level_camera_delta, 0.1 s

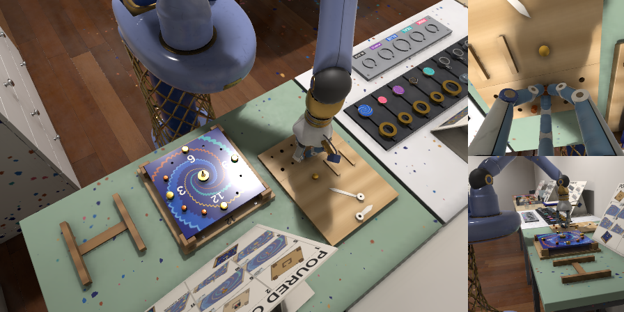R 189 678 407, 1 100 0, -99 1 15, 7, tips 0 -12 146, 10 6 146, -10 6 146. Base. Camera 715, 1 86 50, 100 -1 0

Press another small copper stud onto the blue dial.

R476476498500500500493t500507497i491495495m509495495
